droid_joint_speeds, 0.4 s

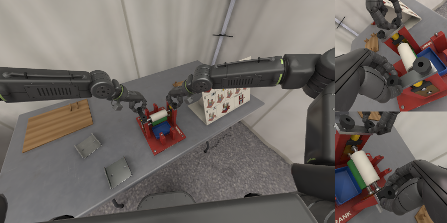R joints 110 42 -119 111 84 -37 24, 506 -78 929, 0 -1 -100, 65 76 -1, 18, tips 13 24 104, 20 55 105, 5 56 105, -8 34 52, -17 33 47. L joints 114 44 -124 113 94 -33 11, 490 93 929, -1 2 -100, -56 83 2, 17, tips 15 -26 104, 20 -55 105, 4 -56 104, -9 -34 51, -18 -33 46. Torso joints 667. Base. Camera 130 -7 1333, 64 -6 -77, -9 -100 0

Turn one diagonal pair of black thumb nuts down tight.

[-0.05, -0.41, 0.13, 0.11, -0.53, -1.28, 2.30, 0.96, 0.000, 0.006, -0.003, -0.001, -0.004, -0.001, 0.000, -0.003, -0.001, 0.000, 0.000, -0.006, -0.001, 0.000, -0.003, -0.56, -0.30, 0.66, -0.86, 1.01, -1.30, -2.53, 0.97, -0.003, -0.001, 0.000, 0.000, 0.000, 0.000, 0.000, 0.000, 0.000, 0.000, -0.002, -0.005, -0.001, -0.001, -0.003, 0.000, 0.000, 0.000, 0.000]
